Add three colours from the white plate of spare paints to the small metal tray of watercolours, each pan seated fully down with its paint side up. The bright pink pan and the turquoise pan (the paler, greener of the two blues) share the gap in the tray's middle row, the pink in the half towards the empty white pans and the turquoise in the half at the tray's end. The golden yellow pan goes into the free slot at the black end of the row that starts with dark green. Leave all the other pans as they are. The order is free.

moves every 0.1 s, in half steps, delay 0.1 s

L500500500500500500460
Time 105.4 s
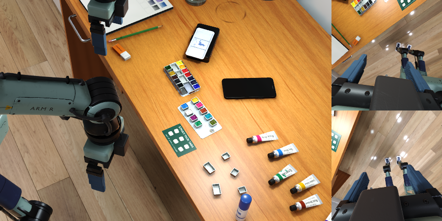C554 R474746393500600500471500404094e406663372 L470728470500600500471500404094e398652475

L507516501498506499460
L518542499497514495460
L537574498493524492471
L558602497490534487500
L578616498488540486500
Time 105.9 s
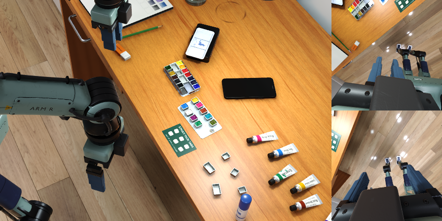C554 R473746393500600500471500404094e406663372 L474734469502600498463499407025e400652475

L592620499488544483500
L604616500486544482500
L612610499486544482500
L621602501486544482500
L627596501486546482500
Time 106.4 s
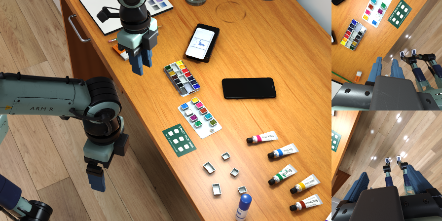C554 R474746393500600500471500404094e406663372 L492756469510599487438496421025e419659476

L631590501486546482500
L631588501486546482500
L626584502486542482500
L614584501488536483500
L590576502491526488500
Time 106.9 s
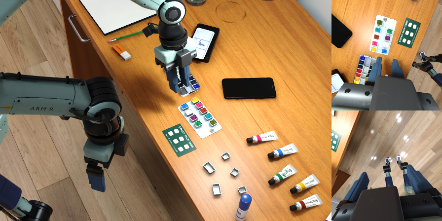C554 R474746393500600500471500404094e406663372 L516774469515596475418498443025e441678479

L563568501
L536548500498508496500
L518528499
hold
hold
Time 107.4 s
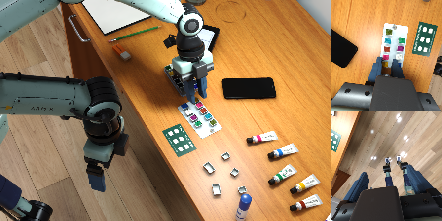C554 R474746393500600500471500404094e406663372 L526784469516594470413500451025e450694481

hold
hold
L500510500498494499500
L500518503498490499500
L500524503500490500500
L500522503
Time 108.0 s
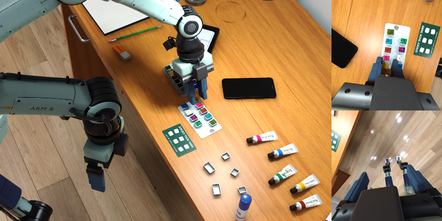C554 R474746393500600500471500404094e406663372 L527786469518594470414500449025e451695481

L500514500500496500500
hold
hold
hold
hold
L500500500500500500491
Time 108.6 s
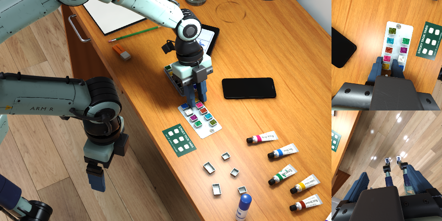C554 R474746393500600500471500404094e406663372 L527788469518594471415500447025e451696481

hold
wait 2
L500496500
L500486500
L496476505498502506500
L489466514493504512500
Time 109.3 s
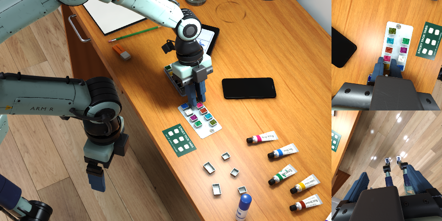C554 R474746393500600500471500404094e406663372 L527788469518594471415500447018e451695481

L477468530487508523500
L464478548482510532500
L460492550481510534500
L467504542485508526500
L477510525
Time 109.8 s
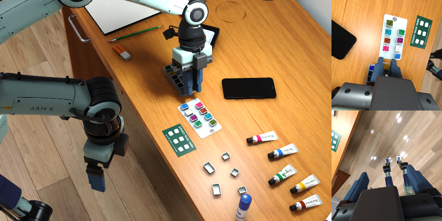C554 R474746393500600500471500404094e406663372 L522783475503593463414484451018e452700484

hold
L493504505498502503500
hold
hold
hold
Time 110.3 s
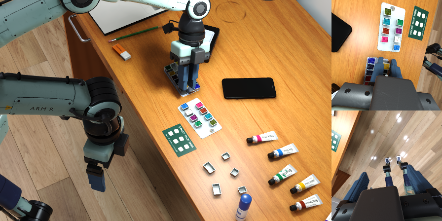C554 R474746393500600500471500404094e406663372 L519784478496591459414476454018e453706485

hold
L501504498
L501510498
L503512500498500499500
L502512501
L500510500
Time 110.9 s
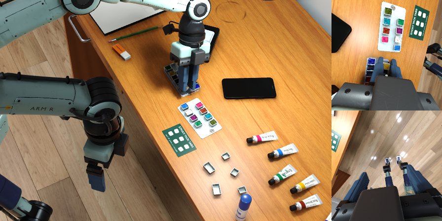C554 R474746393500600500471500404094e406663372 L520785478496591459414476454018e453706485

hold
L498504499
L497502498
L496504499
hold
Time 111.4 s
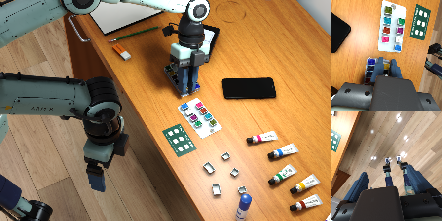C554 R474746393500600500471500404094e406663372 L519786478497591458414476455018e453707486

L498504499
hold
L500502500
L500502500
hold
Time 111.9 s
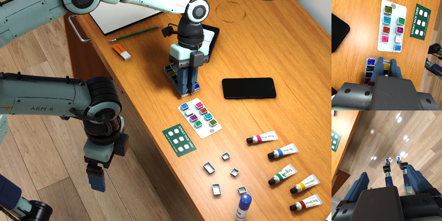C554 R474746393500600500471500404094e406663372 L519787478497591458414476455018e453707486

hold
L500500500500500500507
hold
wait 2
L500496500
L500492500
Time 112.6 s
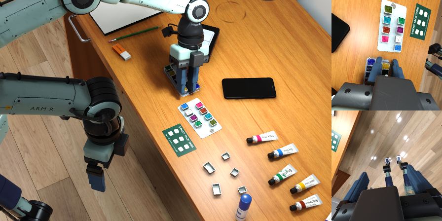C554 R474746393500600500471500404094e406663372 L519787478496591458414476455025e453707486

L502488501508500499500
L503488505525502497500
L507492511541504494500
L510496513553506491500
L510500516556506490500
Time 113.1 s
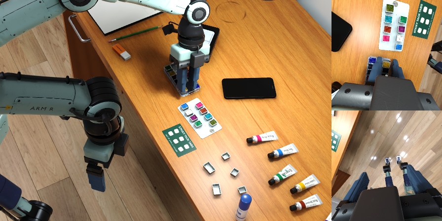C554 R474746393500600500471500404094e406663372 L520786479498596470413483453025e453702483

L510504516555506492500
L509508515543504493500
L505512509529504495500
L503516505
L502516501
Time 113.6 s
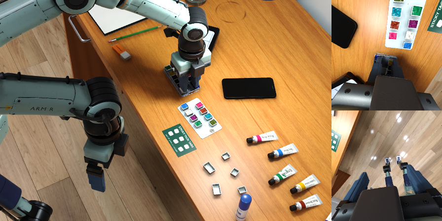C554 R474746393500600500471500404094e406663372 L521787482502600500411502454025e453695474

L500514500
L500510500
hold
hold
L500494500
L501486498498498499500
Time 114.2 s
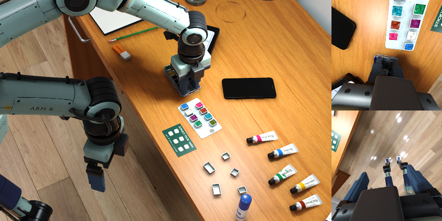C554 R473746393500600500471500404094e406663372 L521789481502600502411503454025e454695473

L506474489492498497500
L511466476485496493500
L522468456474492487500
L531474438465490483500
L537488430462488480500
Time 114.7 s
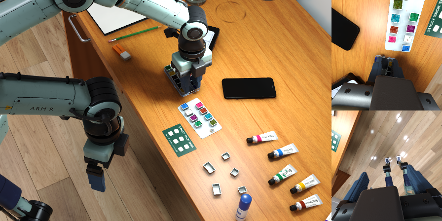C554 R474746393500600500471500404094e406663372 L523784479505600495412502452025e452693474

L536498429462488480500
L529510444468490485500
L521516460476494489500
L513514477
hold
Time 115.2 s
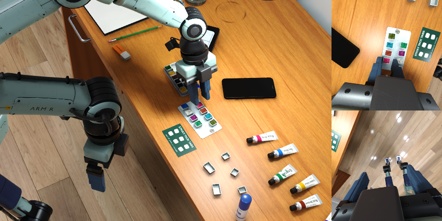C554 R474746393500600500471500404094e406663372 L529784467517595474416500446025e452694478

hold
hold
hold
L500510500500498500500
L498518499500496500500
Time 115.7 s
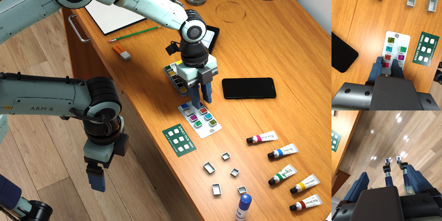C554 R474746393500600500471500404094e406663372 L529785465519594471416500445025e452695479

L498522499
L500518500
L500512500
hold
hold
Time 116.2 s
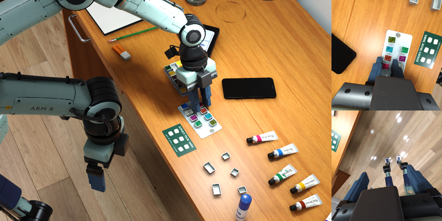C554 R474746393500600500471500404094e406663372 L529788465519594472417500444025e453697479

hold
L500500500500500500491
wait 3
L500498500
L500490500
L499480504
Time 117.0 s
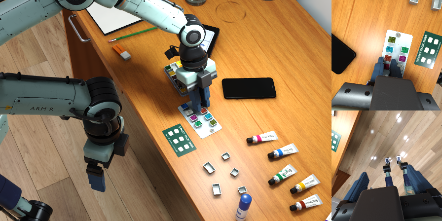C554 R474746393500600500471500404094e406663372 L529788465519594472417500444018e453697479

L490470523500504500500
L478466544500510500500
L465474574500516500500
L455486592500518500500
L460500586500516500500
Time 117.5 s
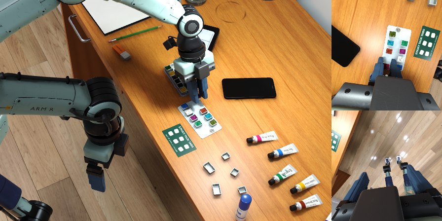C554 R474746393500600500471500404094e406663372 L527784470518594471415500447018e450694481

L469510565
L482512536
hold
hold
hold
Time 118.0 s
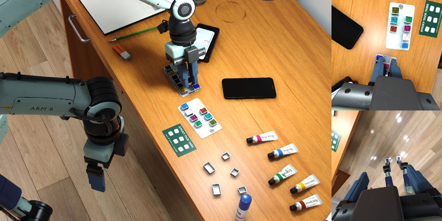C554 R474746393500600500471500404094e406663372 L521784482516594470412500453018e447694488

hold
L500504500
L500510500
L502512501
L502514501498500499500
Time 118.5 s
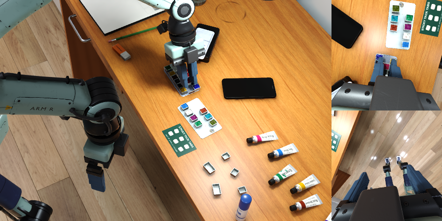C554 R474746393500600500471500404094e406663372 L521785483516594470412500453018e447694488

L502512501
L500510500
hold
hold
hold
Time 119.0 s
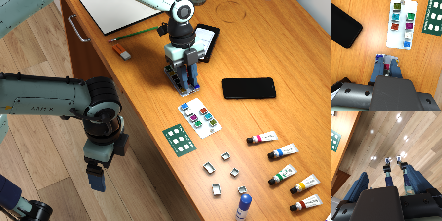C554 R474746393500600500471500404094e406663372 L521787483517594469412500453018e447696488

hold
L500500500500502500507
hold
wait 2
L500496500
L500488500
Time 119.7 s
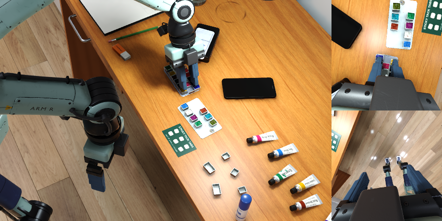C554 R474746393500600500471500404094e406663372 L521787483516594469411500454025e447696489

L503480492
L509472479500498500500
L521472458
L532476436
L543484419502498501500
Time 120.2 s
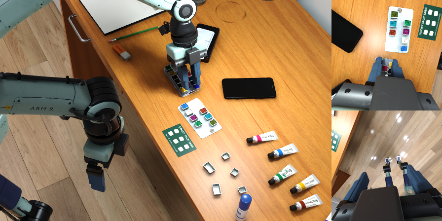C554 R474746393500600500471500404094e406663372 L523783479517594469412500453025e447694487

L549492409502496501500
L547500407
L545508413
L538514426500498500500
L530520442
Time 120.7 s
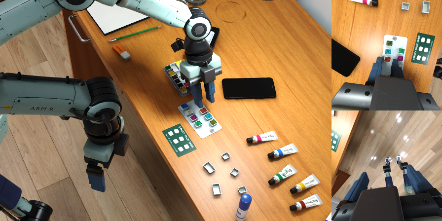C554 R474746393500600500471500404094e406663372 L532783462516594470412500452025e453697478

L521518460
hold
hold
hold
hold
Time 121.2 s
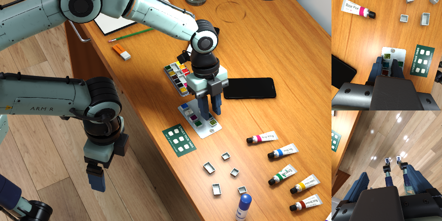C554 R474746393500600500471500404094e406663372 L535785456517594470413500452025e456701473

hold
L500510500500492500500
L500518500500486500500
L500520500500486500500
L500518500
hold
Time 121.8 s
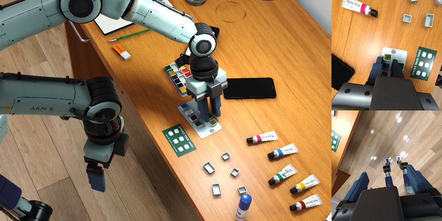C554 R474746393500600500471500404094e406663372 L535787456518594471415500447025e456701473

hold
hold
hold
hold
L500500500500500500491
hold
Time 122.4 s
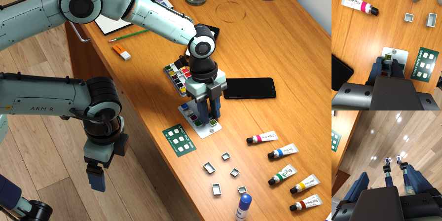C554 R474746393500600500471500404094e406663372 L535788456519594471416500446025e456701473

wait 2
L500496500
L500486500
L494476511
L484470530500504500500
L471470556500506500500
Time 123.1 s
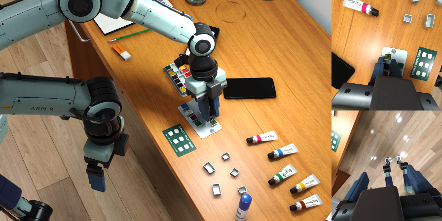C554 R474746393500600500471500404094e406663372 L535786457519594471416500446018e456700473

L459476582500510500500
L453486593499512502500
L451494594499512502500
L456504582500510500500
L466510562
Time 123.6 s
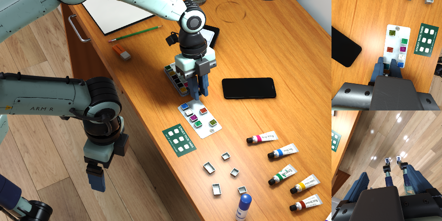C554 R474746393500600500471500404094e406663372 L527783472516594470413500451018e451695481

L477512543500504500500
hold
L494506511
hold
hold
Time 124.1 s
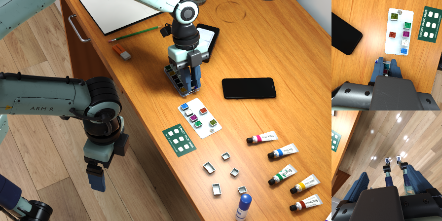C554 R474746393500600500471500404094e406663372 L523784479516594470412500453018e448695486

hold
L500506500
L500510500498500499500
L500514500
L500514500
L501512498
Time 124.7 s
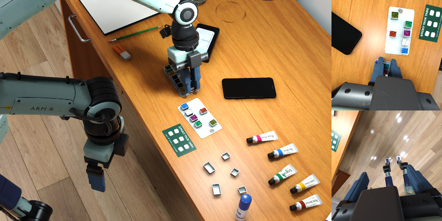C554 R474746393500600500471500404094e406663372 L523786479516594469412500453018e448695487

hold
hold
L500502500
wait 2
L500500500500500500507
hold
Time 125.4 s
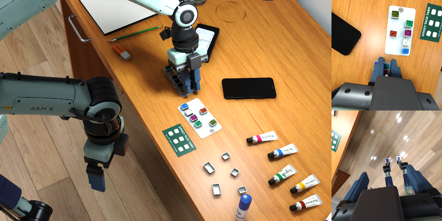C554 R474746393500600500471500404094e406663372 L523787479516594469412500453018e449696487

hold
hold
L500496500
L500488500
L491466498
L474438495
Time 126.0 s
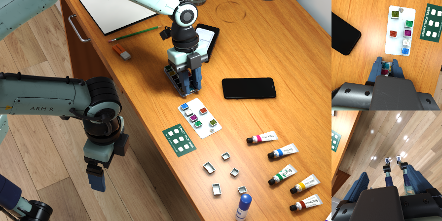C554 R474746393500600500471500404094e406663372 L523787479516594469412500453025e449696487

L455418490
L434418486
L436434488
L453460491
hold
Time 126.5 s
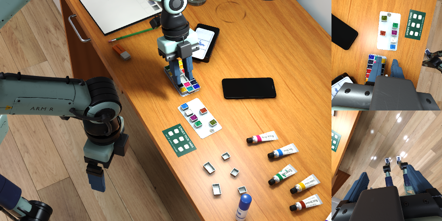C554 R474746393500600500471500404094e406663372 L515774477517594469412500453025e440683486

hold
hold
L500500500
hold
hold
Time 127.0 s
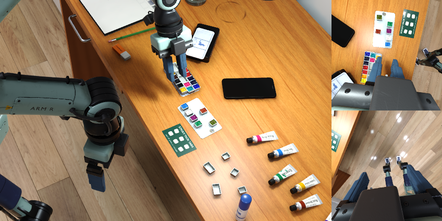C554 R474746393500600500471500404094e406663372 L512771477516594469412500453025e438679486

hold
hold
hold
hold
hold
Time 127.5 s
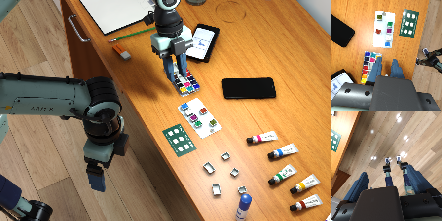C554 R474746393500600500471500404094e406663372 L512772477516594469412500453025e438680486

done
